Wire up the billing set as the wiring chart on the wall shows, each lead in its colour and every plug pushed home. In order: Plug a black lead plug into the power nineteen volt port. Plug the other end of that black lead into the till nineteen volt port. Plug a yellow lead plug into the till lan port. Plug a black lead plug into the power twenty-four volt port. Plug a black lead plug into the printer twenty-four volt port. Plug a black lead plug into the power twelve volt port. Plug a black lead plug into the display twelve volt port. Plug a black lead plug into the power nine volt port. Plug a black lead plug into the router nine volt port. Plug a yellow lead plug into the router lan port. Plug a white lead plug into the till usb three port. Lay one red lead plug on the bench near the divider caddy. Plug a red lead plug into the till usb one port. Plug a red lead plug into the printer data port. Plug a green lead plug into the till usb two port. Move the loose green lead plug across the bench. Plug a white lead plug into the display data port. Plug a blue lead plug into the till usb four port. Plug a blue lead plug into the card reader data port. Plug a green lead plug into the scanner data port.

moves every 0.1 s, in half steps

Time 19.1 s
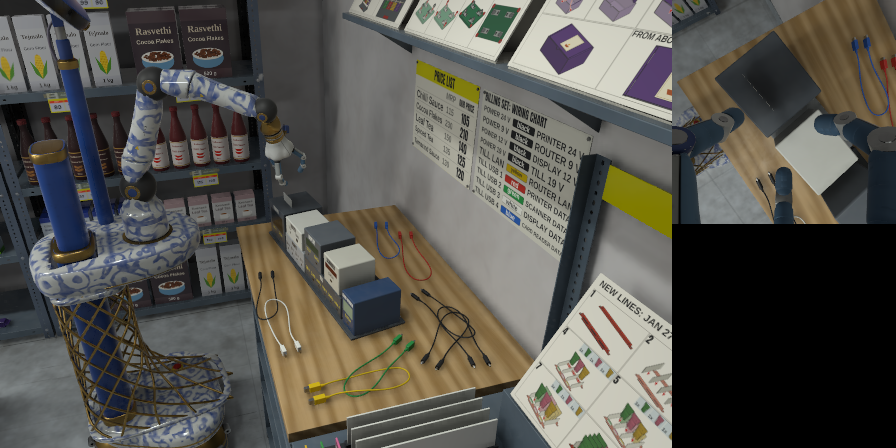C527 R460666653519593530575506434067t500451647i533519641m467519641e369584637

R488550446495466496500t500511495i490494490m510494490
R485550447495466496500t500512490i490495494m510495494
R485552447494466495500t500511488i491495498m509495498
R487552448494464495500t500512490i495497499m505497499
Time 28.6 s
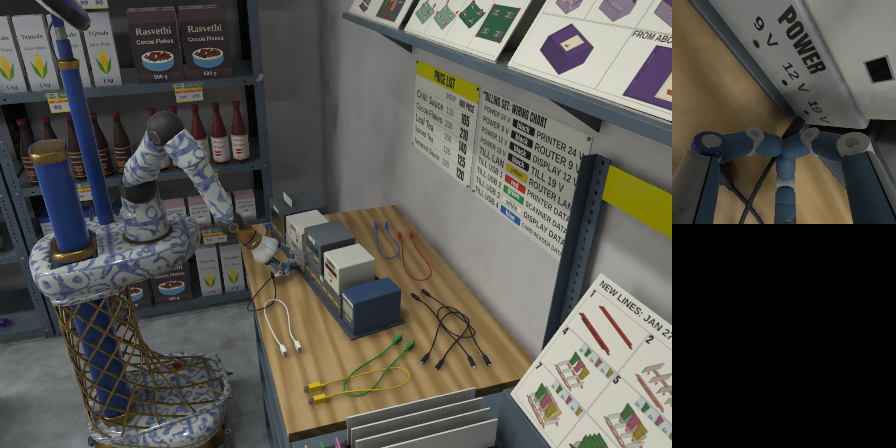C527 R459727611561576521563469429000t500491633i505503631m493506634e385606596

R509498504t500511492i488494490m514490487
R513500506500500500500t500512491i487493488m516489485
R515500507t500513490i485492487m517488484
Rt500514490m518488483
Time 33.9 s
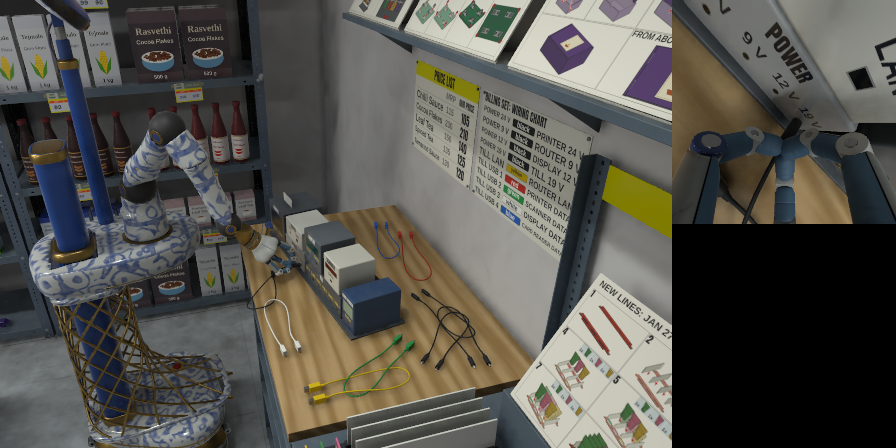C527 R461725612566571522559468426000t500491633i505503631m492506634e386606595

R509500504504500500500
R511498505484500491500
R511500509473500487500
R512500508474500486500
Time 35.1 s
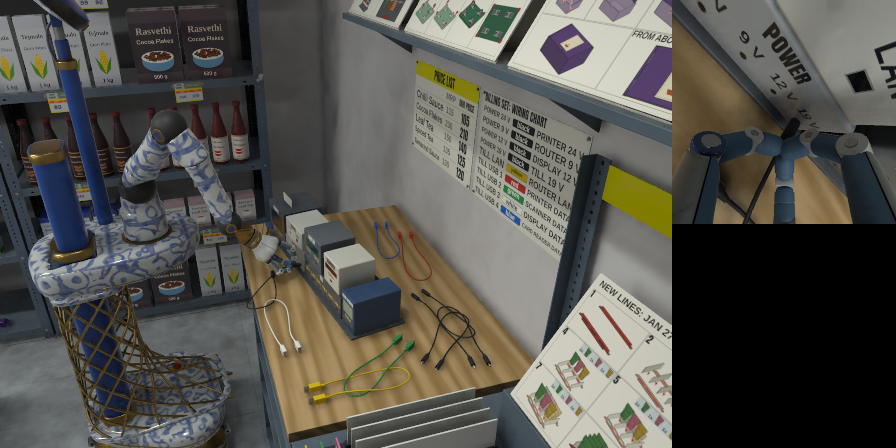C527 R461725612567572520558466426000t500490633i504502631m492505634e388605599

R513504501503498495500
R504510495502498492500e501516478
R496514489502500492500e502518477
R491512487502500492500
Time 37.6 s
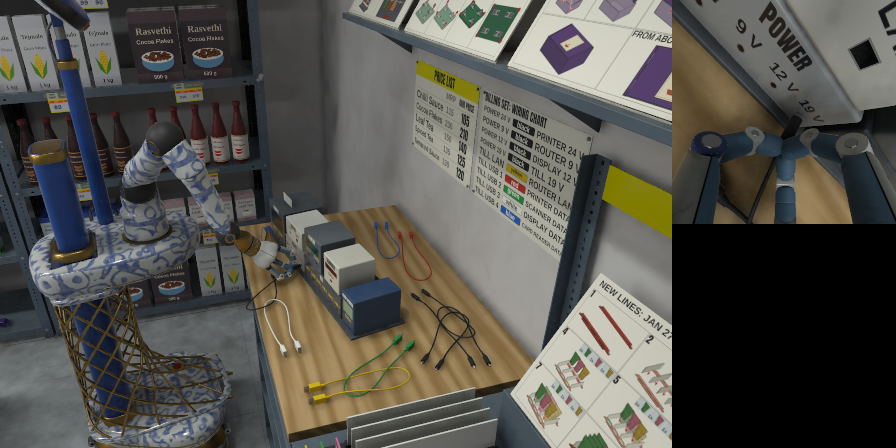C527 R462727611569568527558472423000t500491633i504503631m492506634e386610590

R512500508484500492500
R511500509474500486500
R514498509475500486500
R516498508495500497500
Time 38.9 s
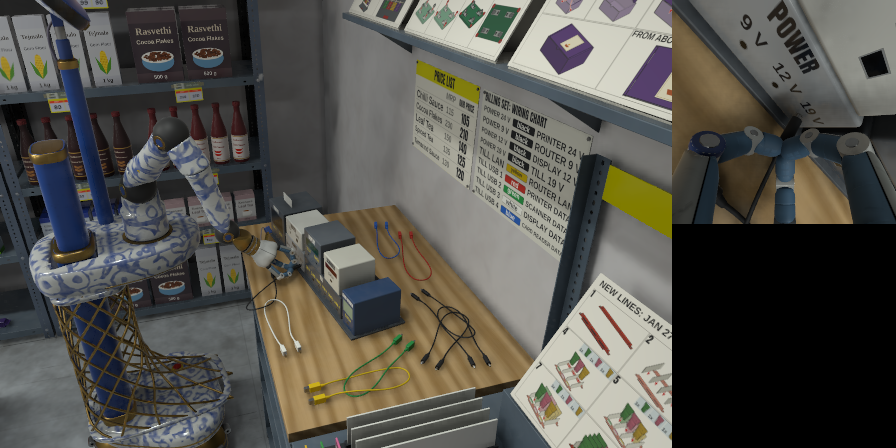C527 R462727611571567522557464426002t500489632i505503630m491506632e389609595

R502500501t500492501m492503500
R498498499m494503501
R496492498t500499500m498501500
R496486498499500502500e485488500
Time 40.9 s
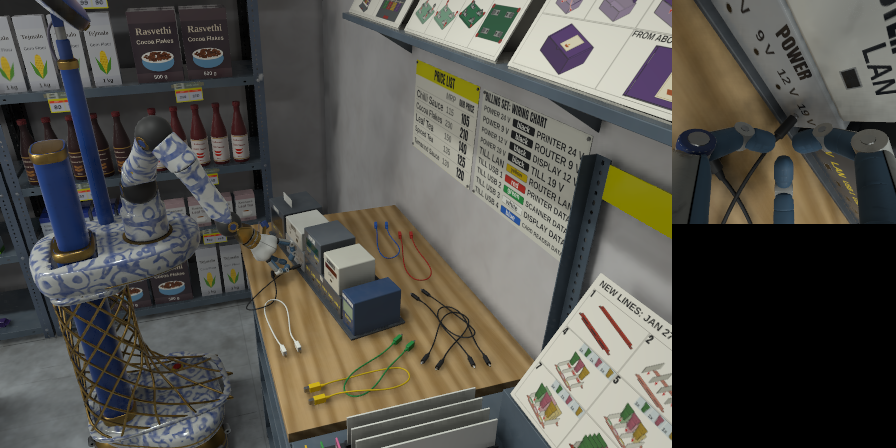C527 R460723611563572529569466436018t500483632i514509633m485508632e379607588

R504522502502496496500e515522487
R504520502e514518493
R504516502e511512496
R502508501
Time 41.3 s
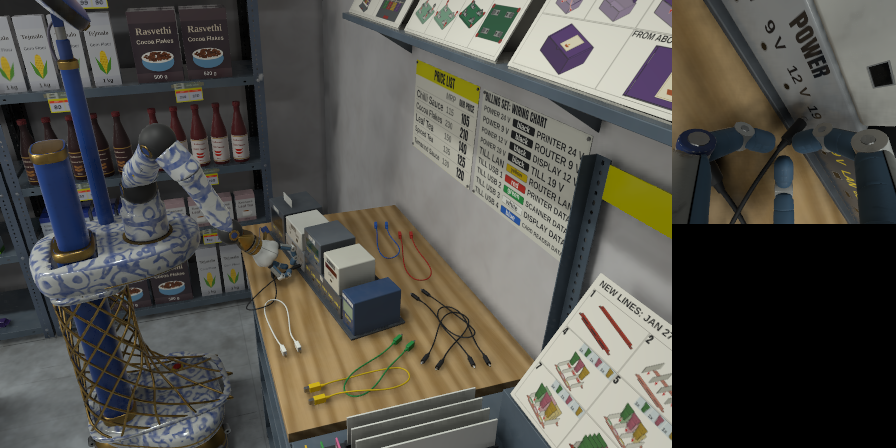C527 R461727611564571531569465437018t500483632i514509633m485508632e382611586

hold
hold
hold
R498500499t500504500i496497500m504498500
R498502499t500505500
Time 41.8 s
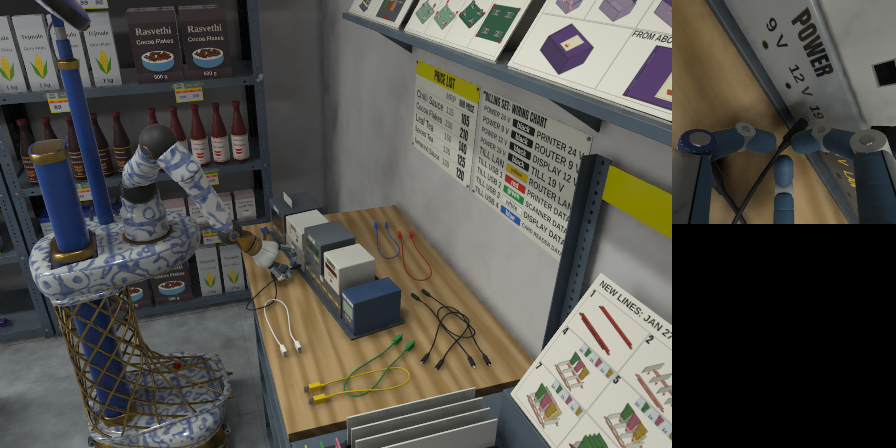C527 R461728611564571531569465437014t500485632i513507633m487507633e382611586

Ri496497500m504498500
R500502500t500504500i495497500m504498500
Rt500504500m504498500
Rt500504500i496498500m504497500
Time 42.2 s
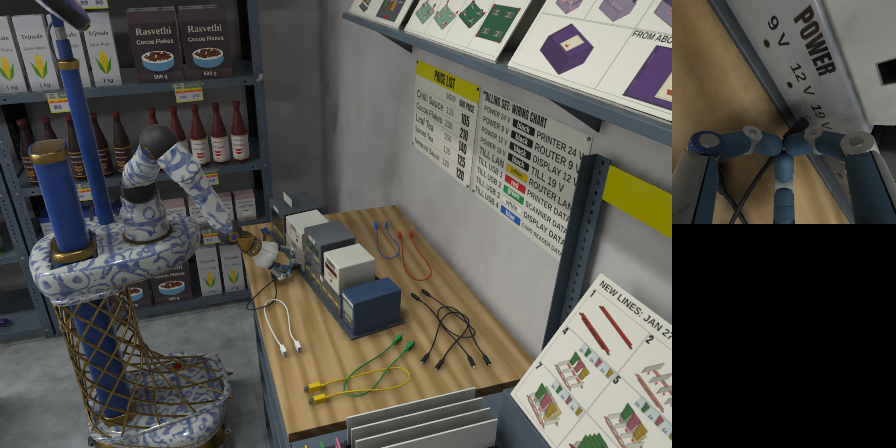C527 R461728611564571531569465437004t500490633i508504633m491505633e383612586

Rt500505500i499500500m504497500
Rt500499500m505497500
Rt500501499i498499499m502499498
R505496503t500505496i493496495m507496494
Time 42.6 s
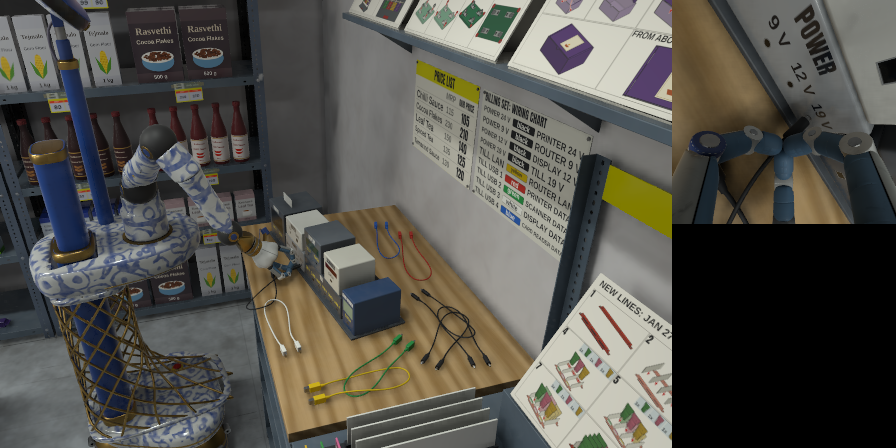C527 R460728611564571531569465437002t500490633i507504633m492504634e382612586

R510492507t500510493i489493491m511494490
R516492508t500514491i485491488m516491486
R520496509t500514490i486492488m517491485
R519500511
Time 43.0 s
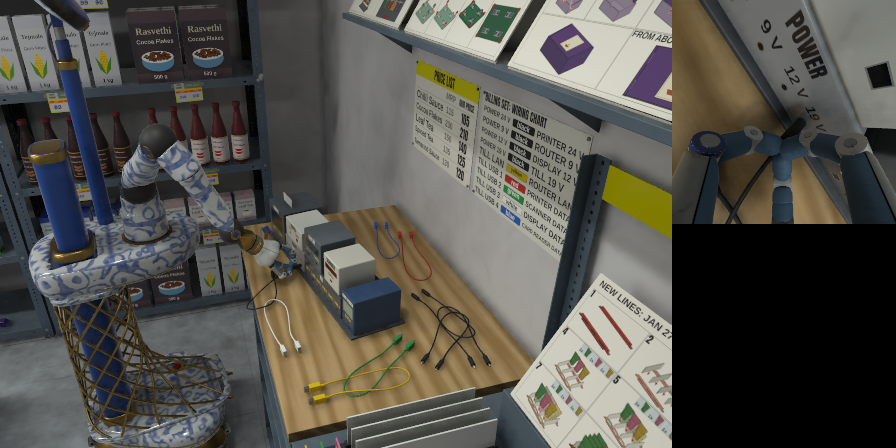C527 R462727612563571530569465437000t500490634i504502631m491503633e383611587

R517502512
R513498510
hold
R515498507
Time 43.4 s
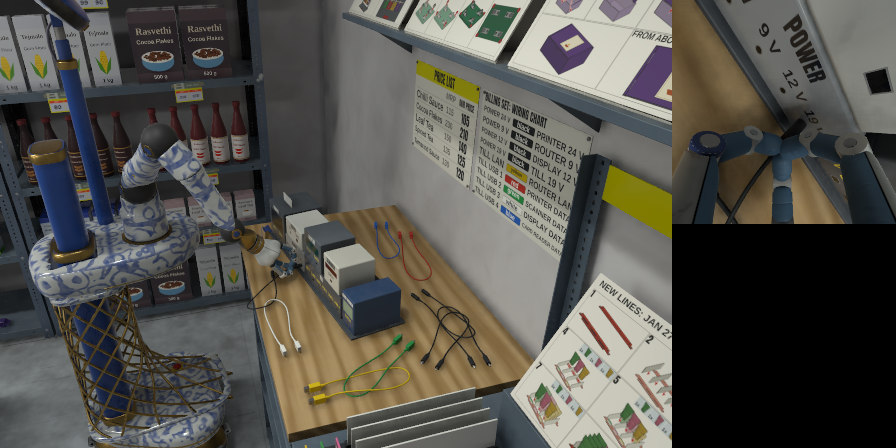C527 R462727612563571530569465437000t500490633i504502631m491503633e383611587

R515500507
R515502507
hold
hold
R509500504
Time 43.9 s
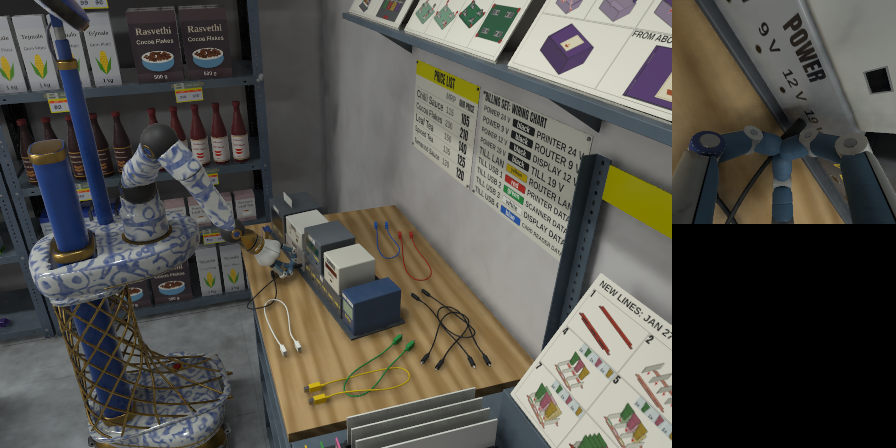C527 R462727612563571530569465437000t500490633i504502631m491503633e383611587

R502500501t500509493i492496493m512495490
R500502500t500500497i503502499m502501496
R500502500t500493499i510506501m494505499
R500500500t500492500i511507502m493505500
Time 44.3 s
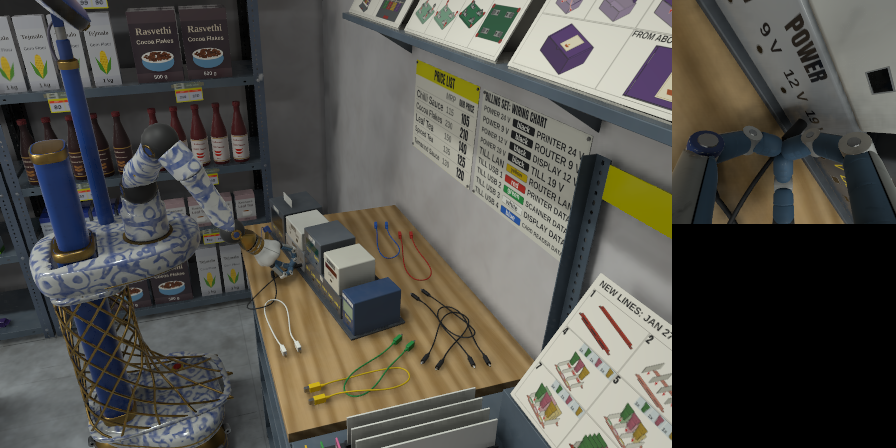C527 R462727612564571531569465437004t500488631i507504630m491505631e383611587

R498498499t500493501i509505503m493505502
R498494499t500498500i504502501m497502501
R496486498e486492496
R490474498497500507500e472482498
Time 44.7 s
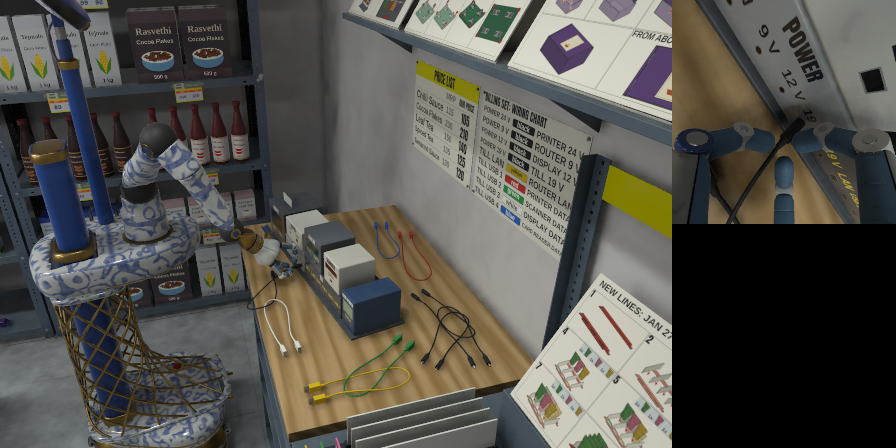C527 R462725612564571530569465437019t500482632i515509632m485509632e382610587

R482466496493498515500e460472501
R480462495492498518500e468464521
R484466492492500518500
R491480496494500513500
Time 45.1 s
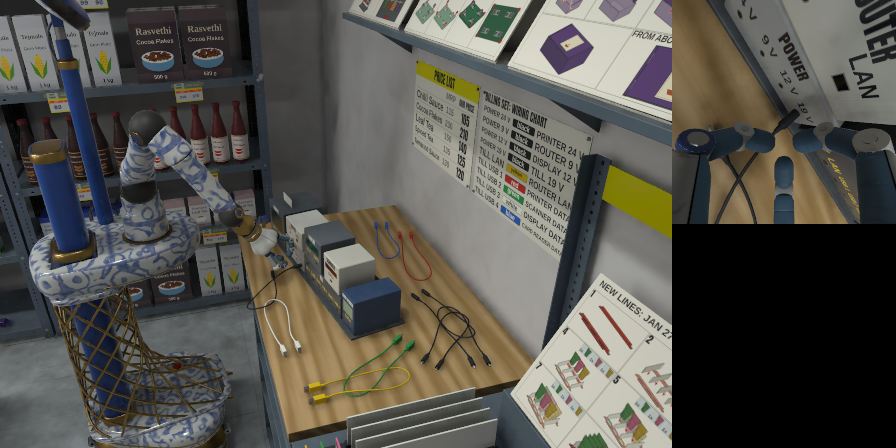C527 R458718610555579526573469439019t500482632i515509632m485509632e376602593

R497492501
hold
hold
R501502498499486502500t500496500i503502500m497502500
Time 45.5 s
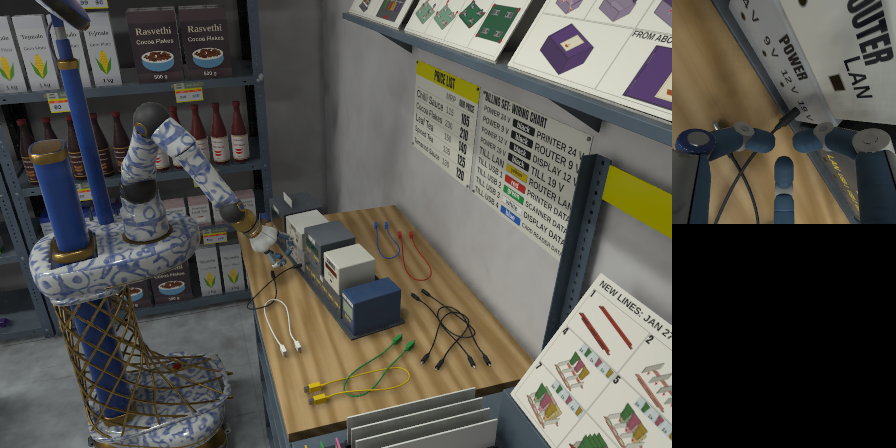C527 R457717610553581525574471439019t500482632i515509632m485509632e377600597

R500502496497472505500
R498504495495466506500
R498504495494464508500
R498504495494464508500
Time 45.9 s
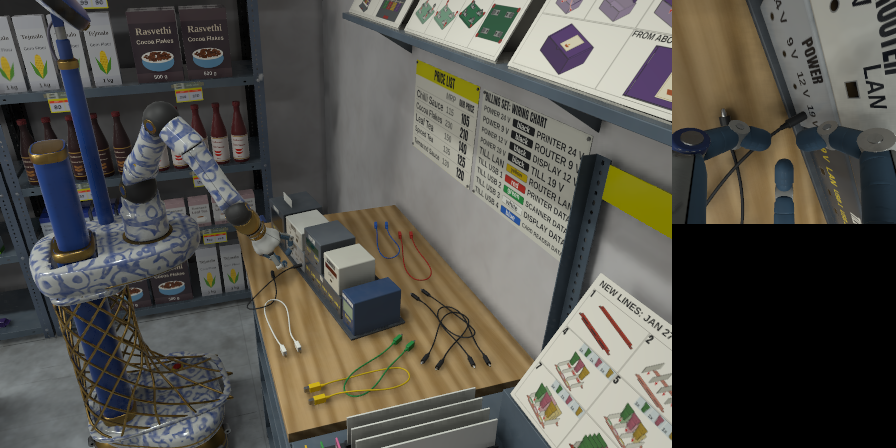C527 R457718609542584534587472460026t500479632i518510632m482511633e383600601

R498506495495466506500
R499506493493466506500
R501504494493466506500
R500504496493466506500
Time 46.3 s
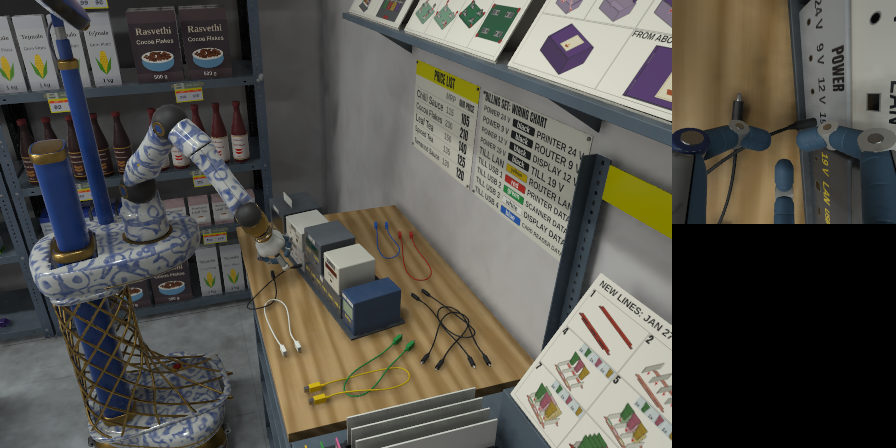C527 R456719608529587540596475485027t500478632i518511632m482511633e388603602

R498504495494466504500
R498504495492466503500
R499504497492468503500
R500504496492466503500
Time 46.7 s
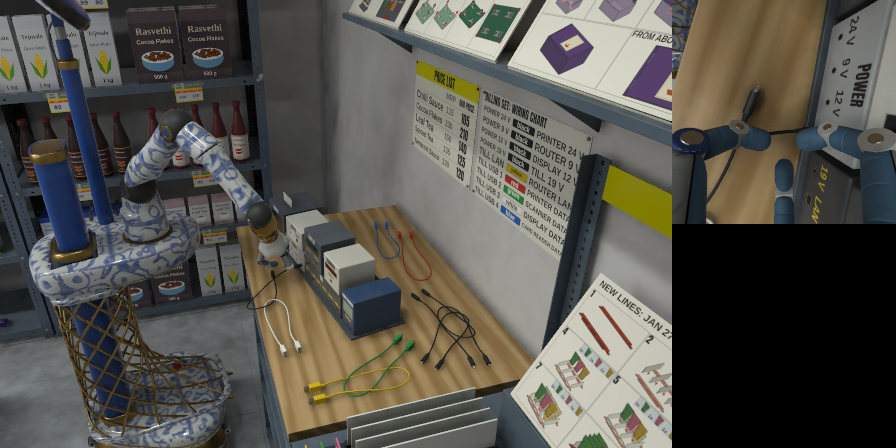C527 R456720607516590541597478512027t500478632i518511632m482511633e392606603

R500504496492466503500
R500504496492466503500
R499504497493466501500
R499504497493470501500
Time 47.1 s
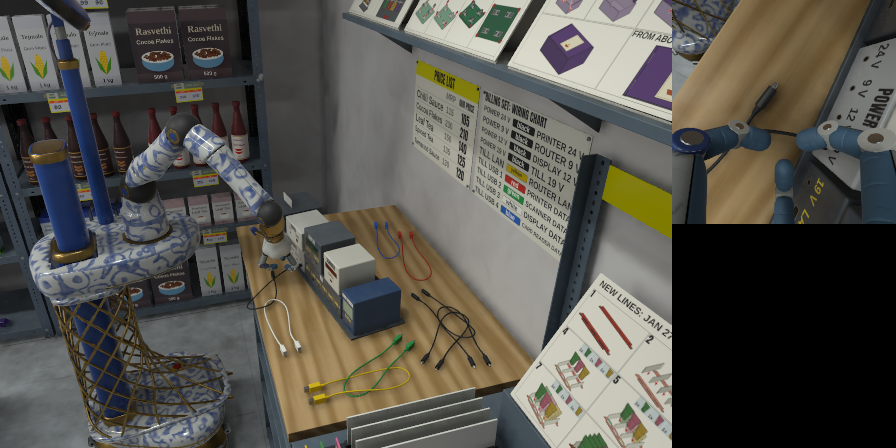C527 R455721605504592538590480538027t500478632i518511632m482511633e396609603

R499502497493474501500
R501502498494478499500
R498502499496482500500
hold
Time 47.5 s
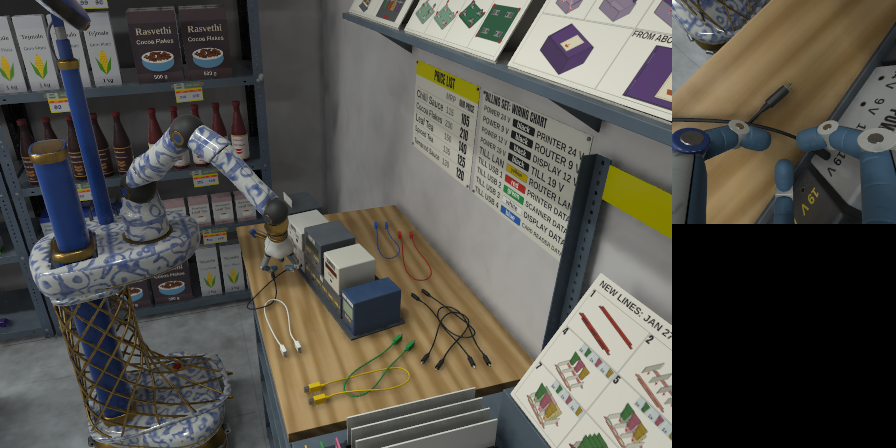C527 R455722605497594535582483554027t500478632i518511632m482511633e398610604

R500500500
hold
hold
R490508502511496501500t500501500i499500500m501499500
R482514505523492502500t500503499i497498498m504498498
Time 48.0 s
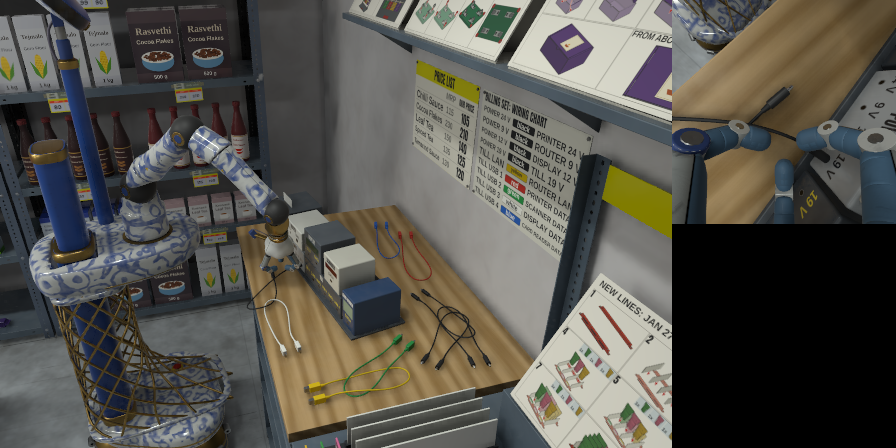C527 R455722605497594535582482555027t500478632i518511632m482511633e398611603

R481516502525492503500t500502500i498499500m502499500
R482514505523492502500i499499500m501499500
R482512505522492504500t500503499i497498498m503498498
R485512504521494503500t500499500i500500501m500499500
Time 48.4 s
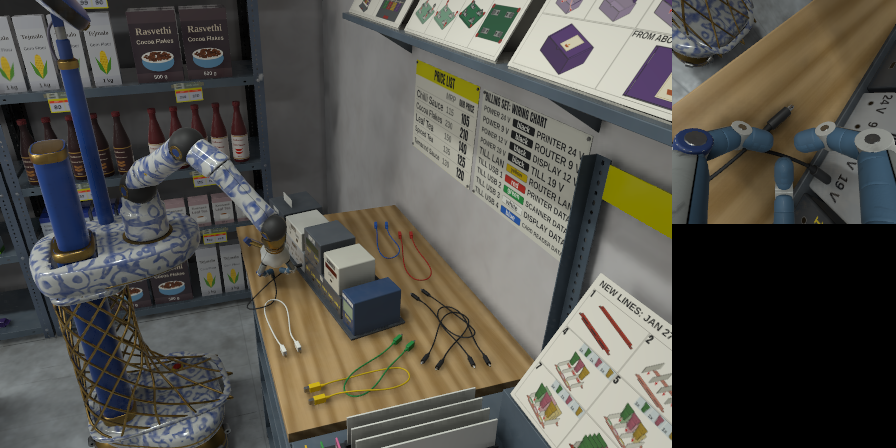C527 R450725607491585553578473556021t500481632i516509632m484509632e398618595

R488514503516494503500t500501499i497499499m503498499
R488514503514496502500t500500501i501500501m499501501
R493520501510498502500t500502500i499499499m501500500
R496524500505498503500t500503499i496498498m504498498
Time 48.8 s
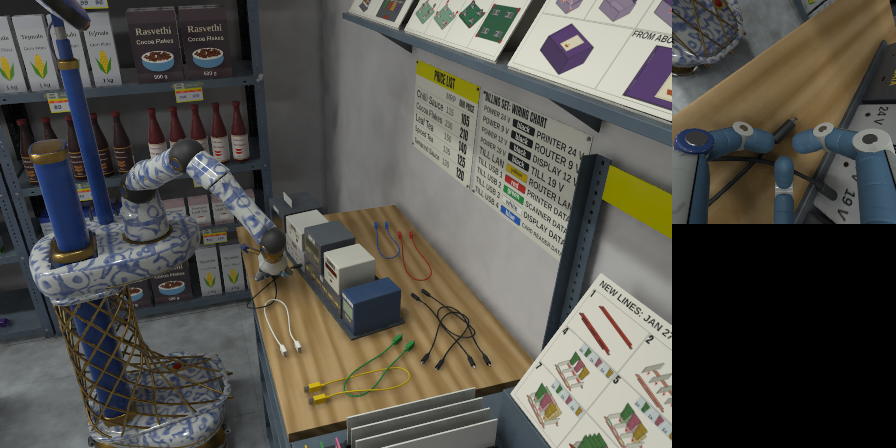C527 R447729608488578561577469555019t500482632i515508631m486509631e399624591

R497522501t500500501i501501501m499500501
R500518500m497500502
Rm495501503
R500506500
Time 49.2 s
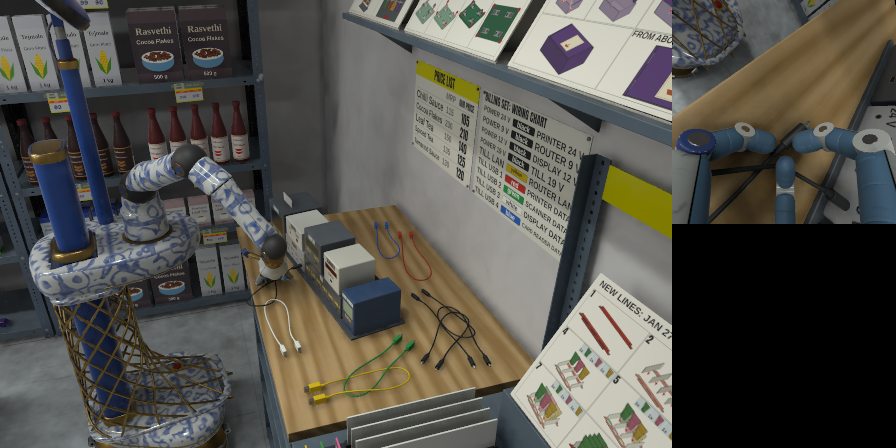C527 R447732608487578562577469555018t500483632i515509632m486510632e400627590

hold
Rt500498501m497499501
Rt500502501i498499500m500497501
R502504501504506500500t500505501i496498501m503496501
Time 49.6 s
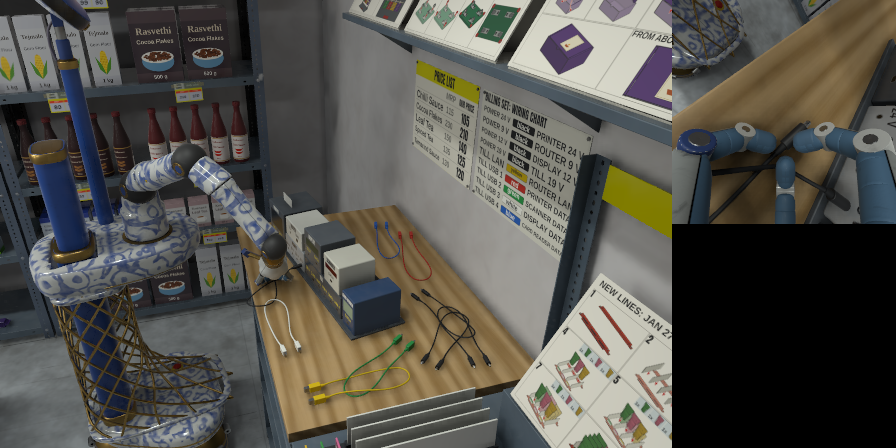C527 R447732608487578561578469555018t500484632i515509632m486510633e400626590

R504504502509510500500i496498500m503496500
R502506501507508499500t500504500i496497500m504496500
Rt500504500i495497500m504496500
Rt500504500
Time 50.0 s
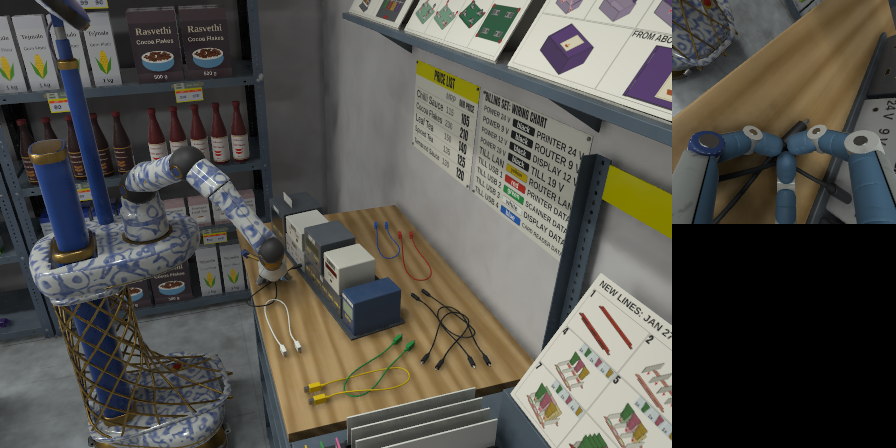C527 R448732608491576565580467550006t500490632i510506633m491508633e399627588

R502506501t500504501i495497500m504495500
Rt500500499i499499499m500497499
Rt500503498i495497497m504495496
Rt500505496i492496495m506493494
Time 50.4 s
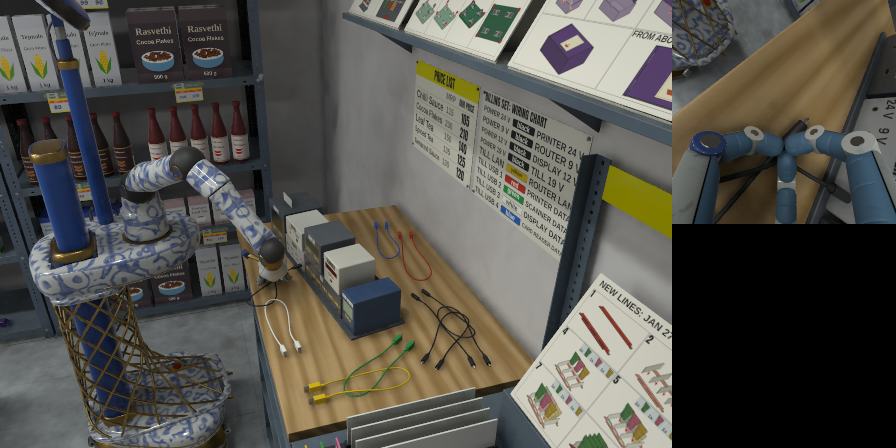C527 R448732608491576565580467550004t500490633i508505632m492508634e399628588

Rm507493494
Rt500506496i494497496m507492494
Ri494497496
Rt500507496i494496496m508492494
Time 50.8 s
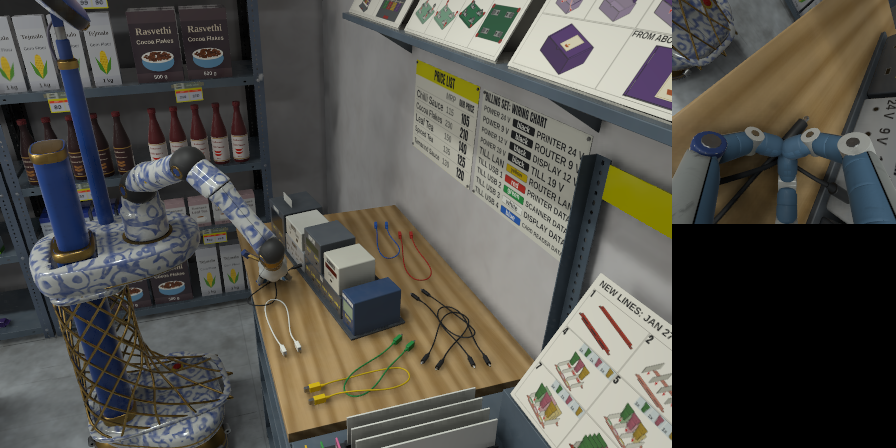C527 R448732607491576565580467550001t500491633i505503631m493508633e399628588

Rt500507495i493496495m509491492
Rt500508495
Ri492495494m510490491
Rt500509494i491495493
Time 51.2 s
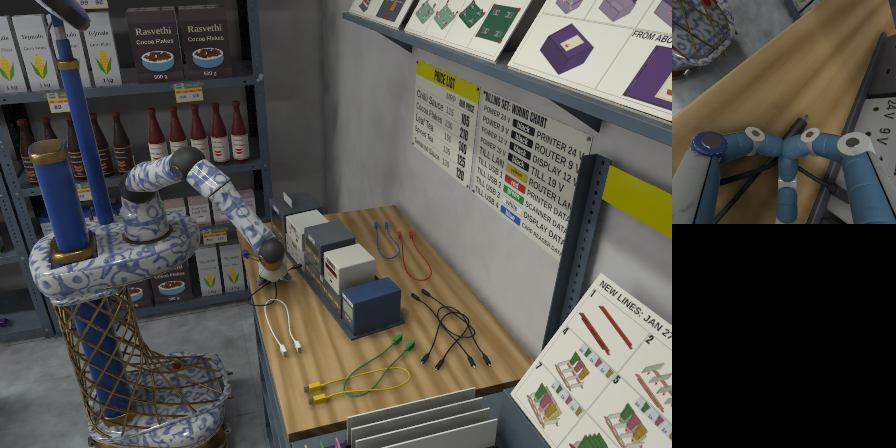C527 R448732607491576565580467550001t500491633i505503631m493508633e399628588

Rm511489490
Rt500510493i490494492m512489489
hold
R499498502502500501500
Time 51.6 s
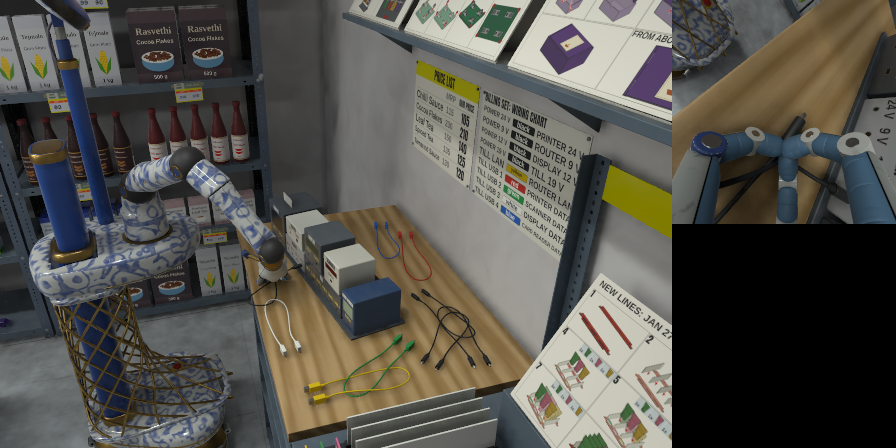C527 R448732607490576565580467550001t500491633i505503631m494508633e399628588

R499486502
R500470500504502500500t500509494i491495493m510490490
R501456498504504500500t500508495i493496495m508491492
R502456496504512500500
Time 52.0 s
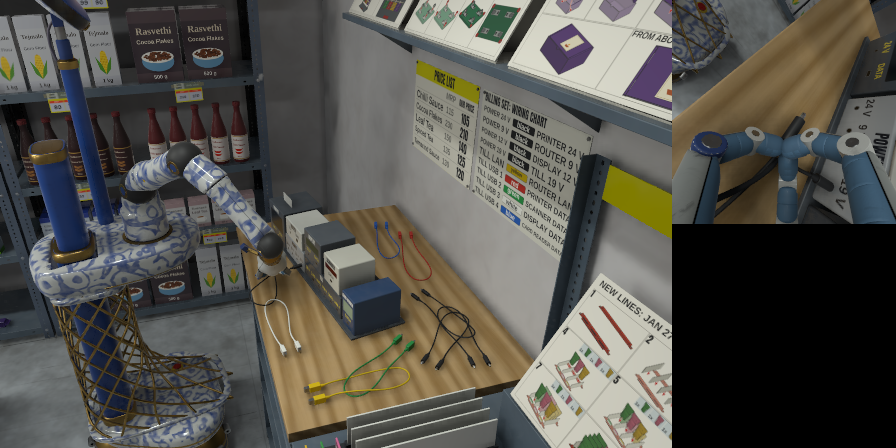C527 R448726607491574566581467548001t500491633i505503631m494508633e398625588

R505462494504520500500
R505470489502526501500
R506474487500530500500
R505476489502534501500
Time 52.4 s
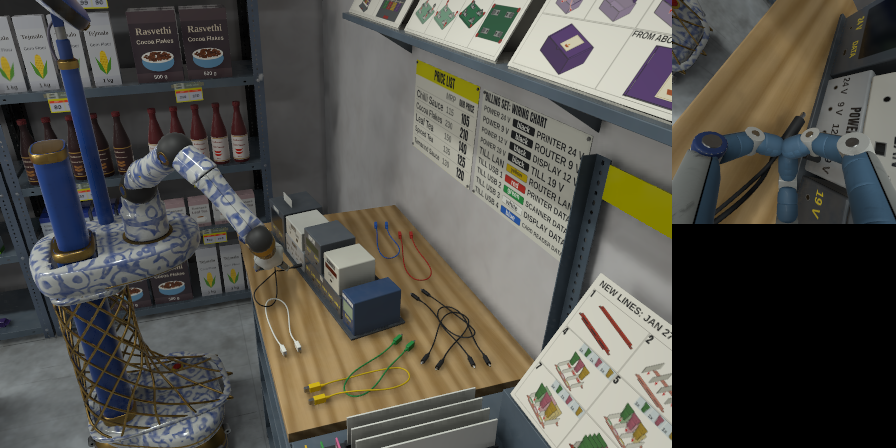C527 R449719605506573568590466529001t500491633i505503631m494508634e392618588

R505478489503534499500
R506480487501534498500
R506480487500536500500
R507484490500536500500
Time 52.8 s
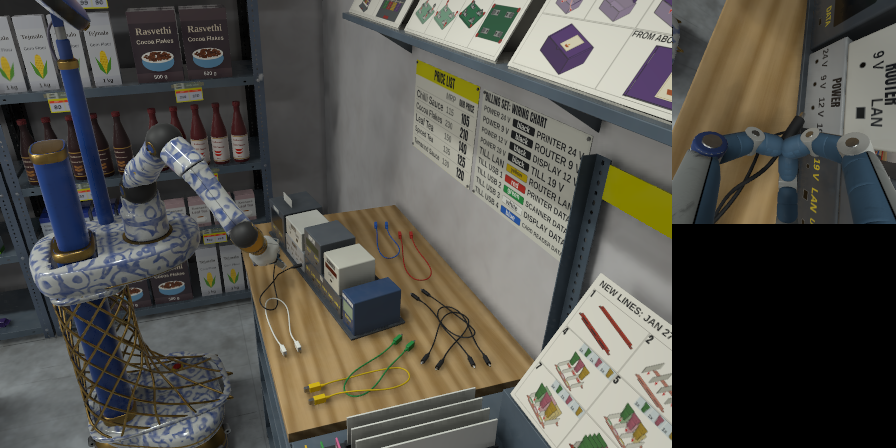C527 R451714603524573564594466503001t500491633i505503631m494508634e386611589

R507490490500534500500
R507496490500534500500
R507500490500536500500
R507504490500536500500
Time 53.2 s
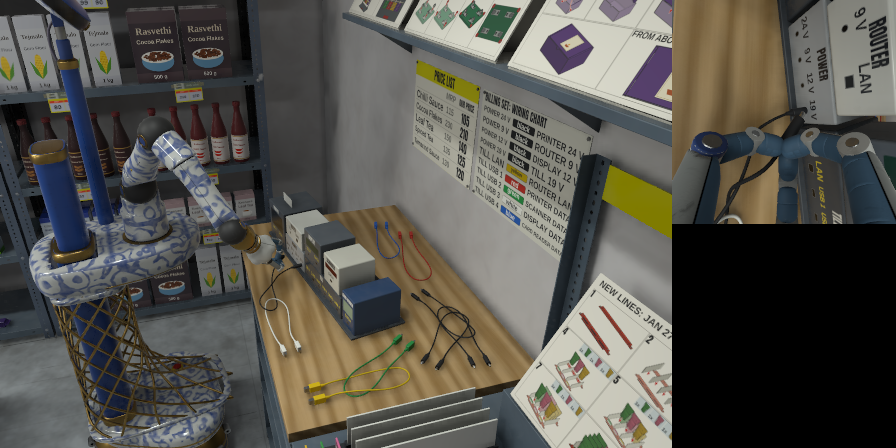C527 R453714600540573555591466478001t500491633i505503631m494508634e381607590

R508510488500536500500
R508514488501536498500
R507514490501534498500i492496494m509490491
R507514490500534500500t500509494i491495493m510490490
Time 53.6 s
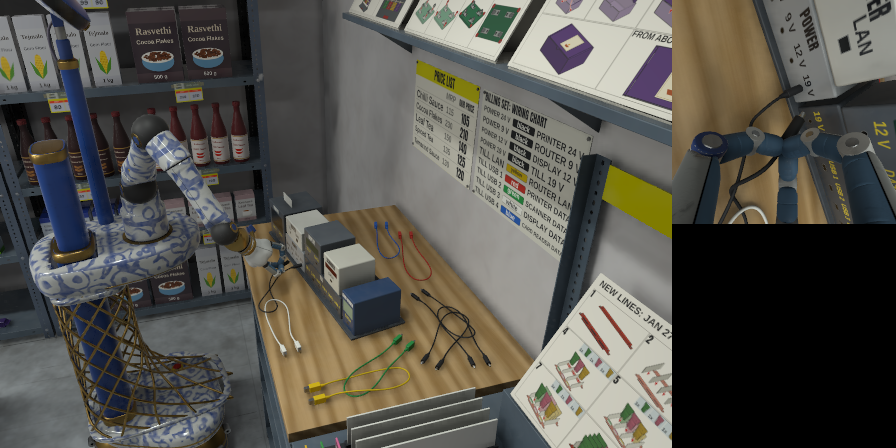C527 R455717597554573543582466454001t500491633i505503631m494508634e377605589

R510514492498534499500t500508494i492496494m509490491
R512520492498530499500
R517528497500524500500t500509494i491495493m510490490
R519532502500518500500t500508494i492496494m509490491
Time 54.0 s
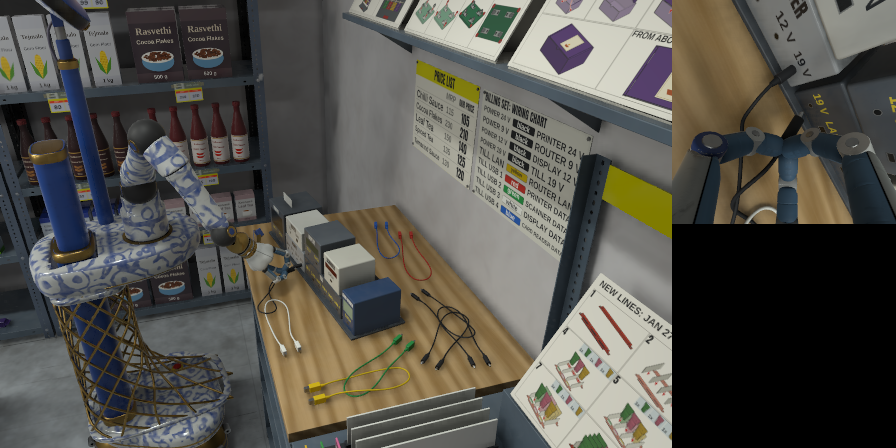C527 R458721596561573532572466440001t500491633i505503631m494508633e376608585

R519530507t500509494i491495493m510490490
R515522507t500510493i490494492m511489489
Rt500508495i493496495m508491492
hold
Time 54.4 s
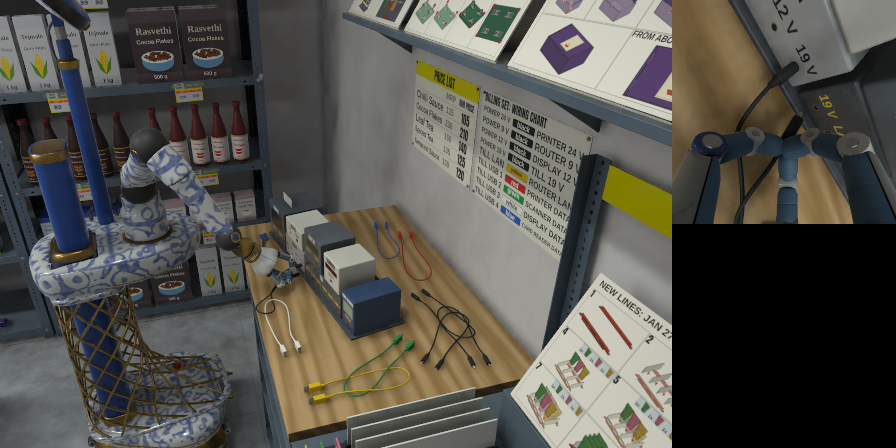C527 R461726597562573529570466437001t500491633i505503631m494508633e377612582

hold
Ri493496494
R502500501500502500500t500509494i491495493m510490491
R506500501499510502500t500510493i490494492m511489489
